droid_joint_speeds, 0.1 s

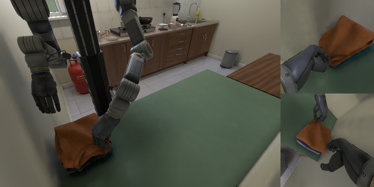R joints -1 -20 16 138 4 -89 -12, 295 -269 992, -14 -13 -98, 99 -4 -14, 59, tips 15 10 124, 21 84 125, 4 85 125, -12 85 122, -27 87 109. L joints -13 49 -44 42 63 -59 -58, 504 -143 890, 0 0 -100, -2 100 0, 0, tips 16 -42 122, 21 -58 125, 4 -57 125, -12 -53 122, -28 -54 109. Torso joints 708. Base. Camera 838 -180 1354, -67 42 -61, 54 84 -2

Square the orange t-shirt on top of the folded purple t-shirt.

[0.00, 0.00, 0.00, 0.00, 0.00, 0.00, 0.00, 0.38, 0.000, 0.000, 0.000, 0.000, 0.000, 0.000, 0.000, 0.000, 0.000, 0.000, 0.000, 0.000, 0.000, 0.000, 0.000, -0.01, 0.00, 0.01, -0.03, 0.01, 0.01, -0.02, 1.00, 0.000, 0.000, 0.000, 0.000, 0.000, 0.000, 0.000, 0.000, 0.000, 0.000, 0.000, 0.000, 0.000, 0.000, 0.000, 0.000, 0.000, 0.000, 0.00]
